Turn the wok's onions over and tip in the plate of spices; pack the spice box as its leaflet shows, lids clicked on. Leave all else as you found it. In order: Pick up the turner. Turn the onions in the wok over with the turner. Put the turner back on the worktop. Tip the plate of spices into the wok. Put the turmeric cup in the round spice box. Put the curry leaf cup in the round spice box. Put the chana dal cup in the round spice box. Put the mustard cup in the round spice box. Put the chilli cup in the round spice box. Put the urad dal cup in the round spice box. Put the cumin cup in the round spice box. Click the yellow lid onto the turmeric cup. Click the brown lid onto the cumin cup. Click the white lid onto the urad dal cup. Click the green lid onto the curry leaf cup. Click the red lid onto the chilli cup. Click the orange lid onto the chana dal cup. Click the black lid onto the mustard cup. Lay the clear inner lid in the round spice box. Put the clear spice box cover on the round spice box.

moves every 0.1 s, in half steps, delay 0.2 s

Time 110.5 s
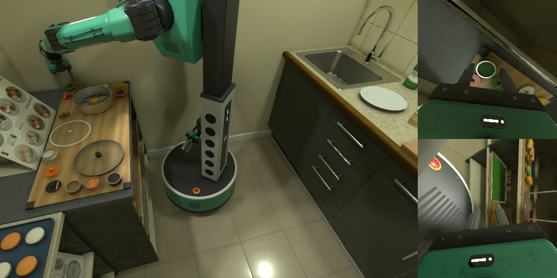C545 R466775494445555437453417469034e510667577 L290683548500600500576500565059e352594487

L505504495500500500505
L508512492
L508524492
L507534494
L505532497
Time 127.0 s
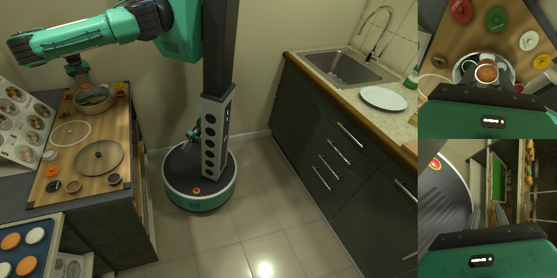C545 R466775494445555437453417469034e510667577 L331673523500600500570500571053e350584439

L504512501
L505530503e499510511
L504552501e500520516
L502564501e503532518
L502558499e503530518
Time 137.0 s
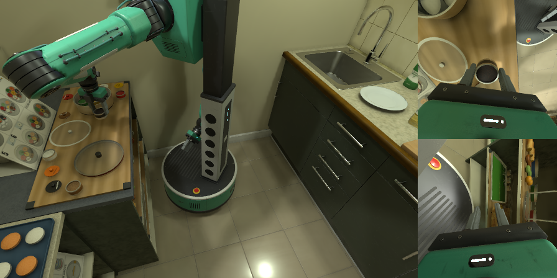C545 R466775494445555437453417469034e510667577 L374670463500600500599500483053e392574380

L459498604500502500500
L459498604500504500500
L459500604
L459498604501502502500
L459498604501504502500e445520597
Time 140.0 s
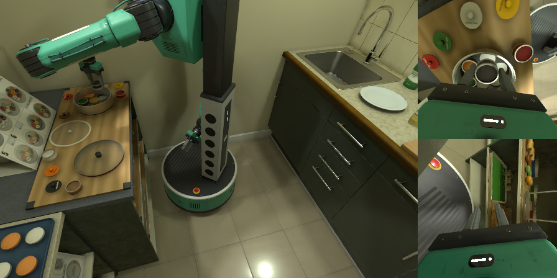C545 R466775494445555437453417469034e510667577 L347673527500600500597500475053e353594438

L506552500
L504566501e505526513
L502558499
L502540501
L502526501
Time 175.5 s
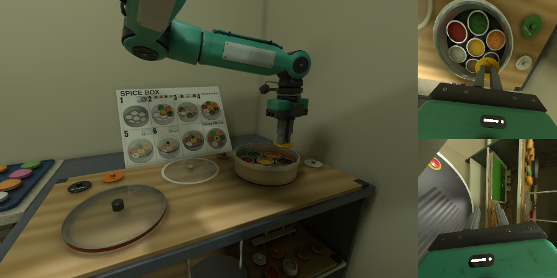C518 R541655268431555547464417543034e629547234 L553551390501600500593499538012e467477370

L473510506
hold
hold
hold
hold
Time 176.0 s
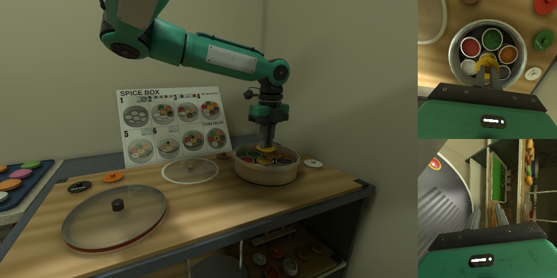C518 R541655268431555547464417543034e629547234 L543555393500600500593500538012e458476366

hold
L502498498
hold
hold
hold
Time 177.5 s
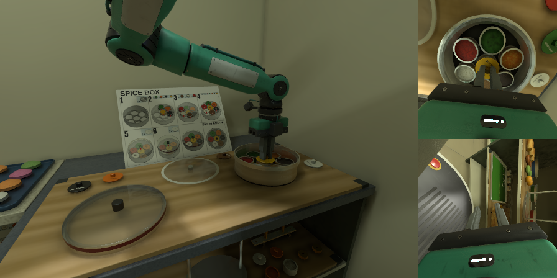C518 R541655268431555547464417543034e629546234 L543565393500600500593500538012e461480366

L502522498
hold
hold
hold
L500522498500500500515
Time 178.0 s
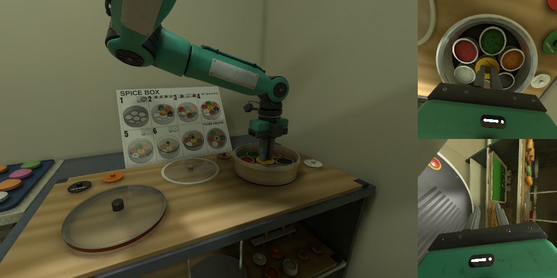C518 R541655268431555547463417542034e628546234 L543566393500600500593500538012e461481366

hold
hold
hold
L500514498
L500498498
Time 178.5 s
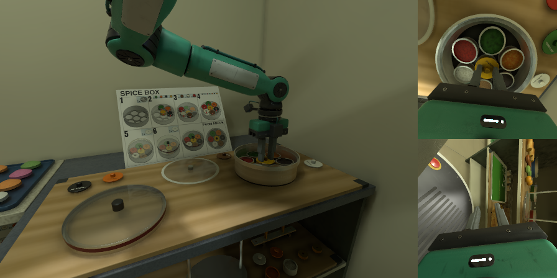C518 R541655268431555547464417542034e629546234 L544566393500600500593500538025e461481366

L496470501
L489434508
L473426524
L450454545
L432480566e470472490
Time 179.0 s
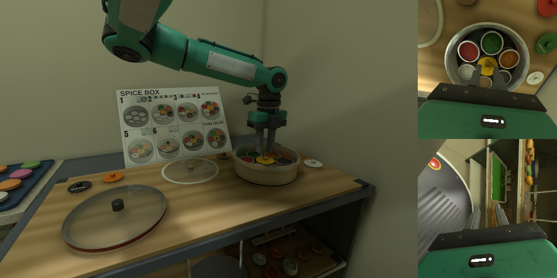C518 R541655268431555547464417543034e629547234 L542557395500600500593500538027e459478366

L426494575e474476489
L426498575e481484491
L425498573e485490492
L436512561500500500500e493502495
L454538545e506512501
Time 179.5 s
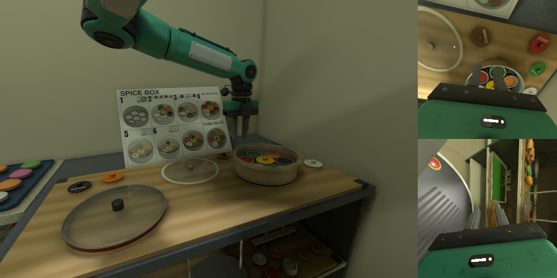C518 R541655268431555547464417543034e629546234 L523554413500600500593500538027e451471363

L475554524
L491548509
L500530500
hold
hold
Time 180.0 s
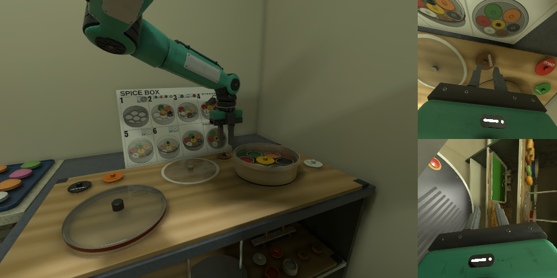C518 R541655268431555547464417543034e629546234 L514564422500600500593500538027e452474362

hold
hold
hold
hold
hold
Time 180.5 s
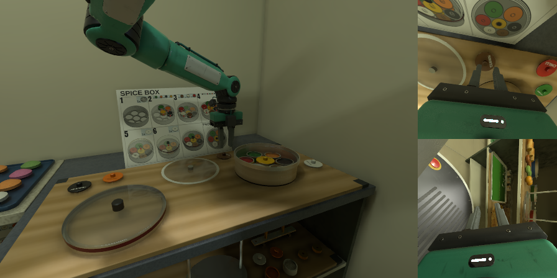C518 R541655268431555547464417543034e629546234 L514565422500600500593500538027e453475362

L495506497
L491514495
L493526495
L497532496
L499530496
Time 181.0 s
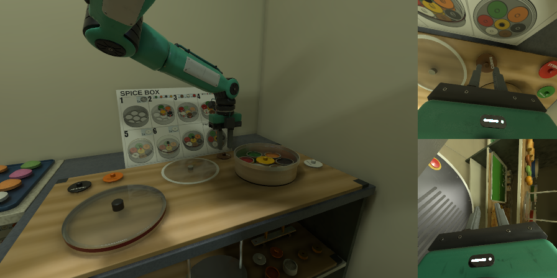C518 R541655268431555547464417543034e629546234 L513567422500600500592500538027e452475362

L500520498
L502510498
hold
hold
hold
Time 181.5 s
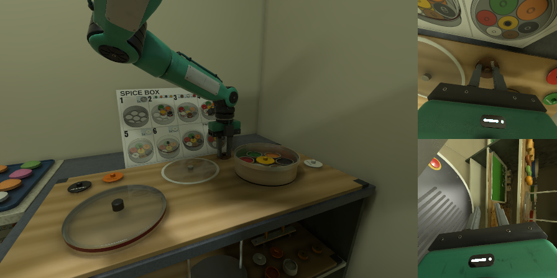C518 R541655268431555547464417543034e629546234 L512573422500600500592500538027e454478362

L500498498500500500472
hold
hold
hold
L502496498
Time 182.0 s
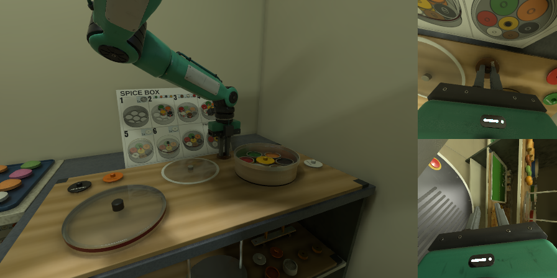C518 R541655268431555547464417543034e629546234 L512573422500600500593500538013e454478362

L502482498
L502462498
L502434498
L503412494e480460499
L519410475e480458499
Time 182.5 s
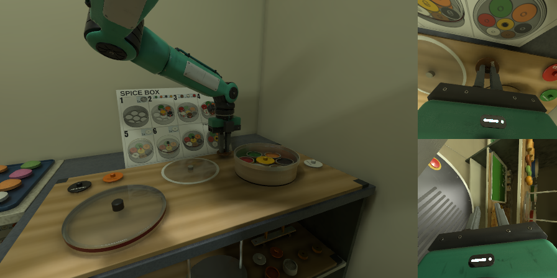C518 R541655268431555547464417543034e629546234 L512568422500600500593500538012e453477362

L538424452
L555458434
L564486422
L569502418
L569504416500500500500
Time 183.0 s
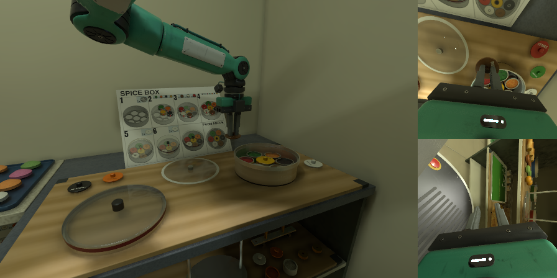C518 R541655268431555547464417543034e629546234 L521551411500600500593500538012e448469361

L571506415
L569506418e530518516
L568508420e535520517
L562510425e537522517
L548510441
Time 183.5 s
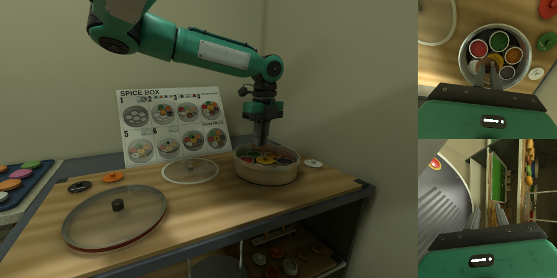C518 R541655268431555547464417543034e629546234 L540553389500600500593500538012e454474363

L531506463
L514502482
L505500491
hold
hold
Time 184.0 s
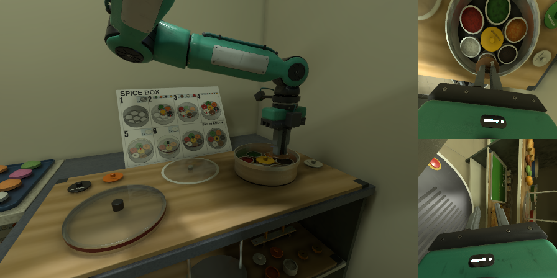C518 R541655268431555547464417543034e629547234 L549555378500600500593500538012e460478366

hold
hold
hold
hold
L500510498
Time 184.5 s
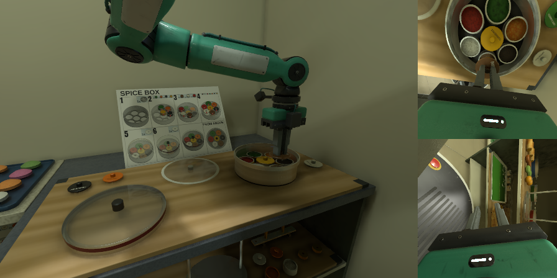C518 R541655268431555547464417543034e629547234 L549555378500600500593500538012e460478366

L500524498
L500538498
L502544498
L502538498
L502528498
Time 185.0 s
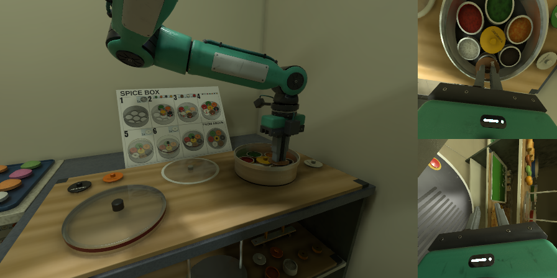C518 R541655268431555547464417543034e629547234 L549561378500600499593500538012e461481366

L502520498
L502520498
hold
L500520498
hold
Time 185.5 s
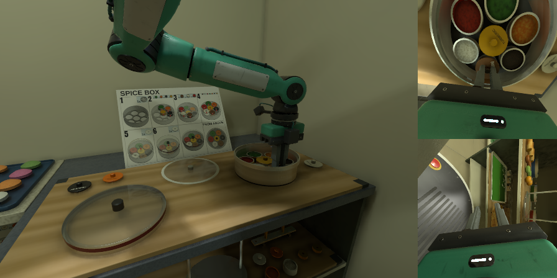C518 R541655268431555547464417542034e629546234 L549566378500600500593500538012e462484365

L500520498
L500520498500500500516
hold
hold
hold
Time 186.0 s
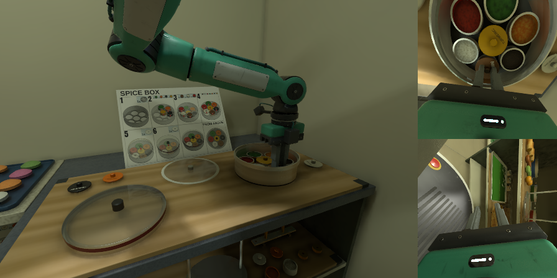C518 R541655268431555547464417542034e629547234 L549566378500600500593500538025e462484365

L498518498
L498504498
L500486498e499488504
L506452503
L519424509
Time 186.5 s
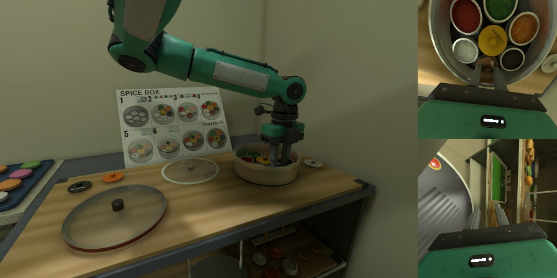C518 R541655268431555547464417543034e629547234 L549566378500600499593500538028e462484365

L545438522
L574468540
L590488552
L592496552e596504535
L590502552
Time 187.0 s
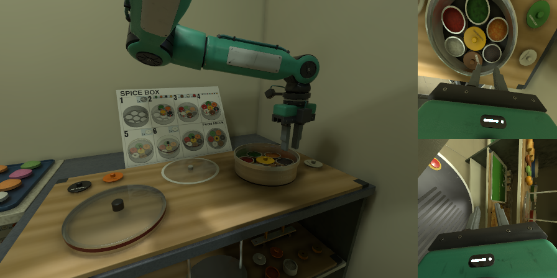C518 R541655268431555547464417543034e629547234 L558554384500600500593500538028e469480370

L588508550
L579530542
L566548535
L546548526
L526534515
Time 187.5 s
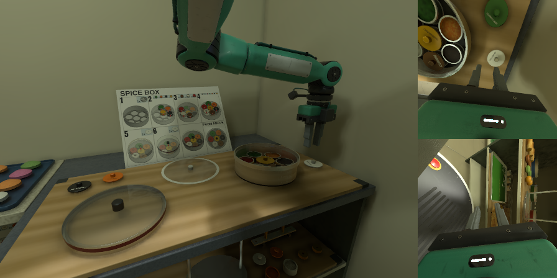C518 R541655268431555547464417543034e629546234 L583558399500600499593501538028e494483377

L511516505
L502504500
hold
hold
hold
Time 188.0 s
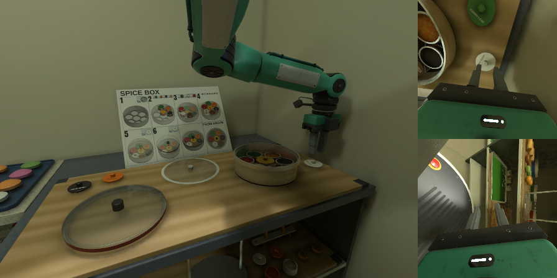C518 R541655268431555547464417543034e629546234 L589565402500600499593500538028e503487376

hold
hold
hold
L497506496
L493518495
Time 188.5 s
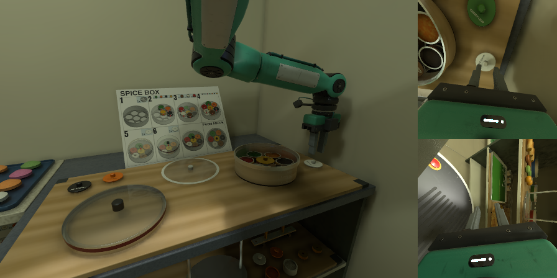C518 R541655268431555547464417543034e629546234 L589565402500600500593500538028e503487376

L493528495
L495534497e505510495
L499532496
L502522498
L502510498
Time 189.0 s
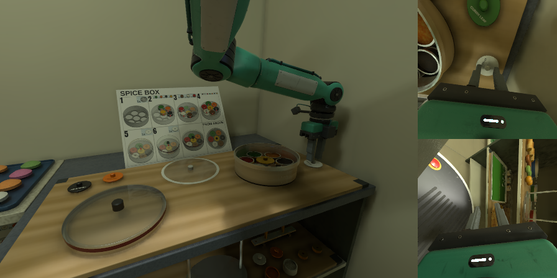C518 R541655268431555547464417543034e629546234 L587571402500600500593500538028e503489375

L500502498
hold
hold
L500498498500500500471
hold
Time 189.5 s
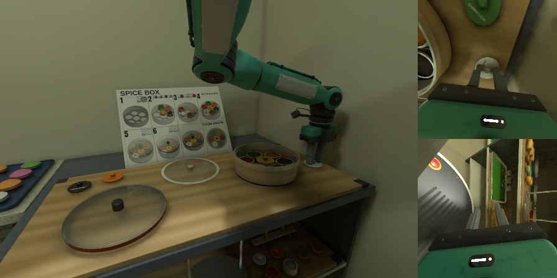C518 R541655268431555547464417543034e629546234 L587574402500600500593500538028e504490375

hold
hold
L500490498
L500474498
L500448498
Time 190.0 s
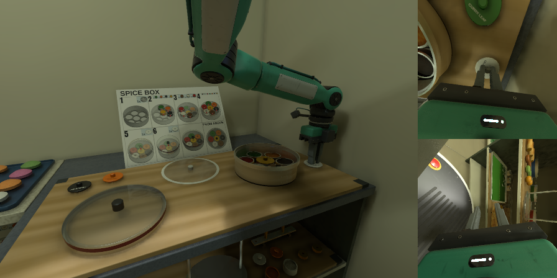C518 R541655268431555547464417543034e629546234 L587574402500600500593500538012e504490375

L497420496
L479412491e466458515
L449424479e439460509
L421452469e415472496
L406478461
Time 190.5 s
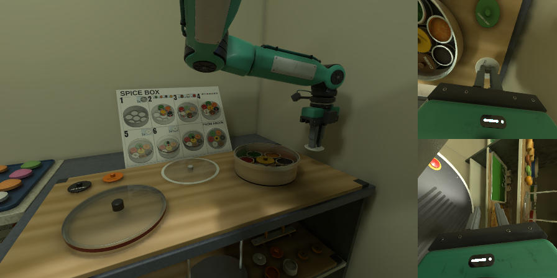C518 R541655268431555547464417543034e629546234 L584557401500600500593500538012e498484377

L399496458
L399500458
L399500458
L399500458
L399500458e411476458
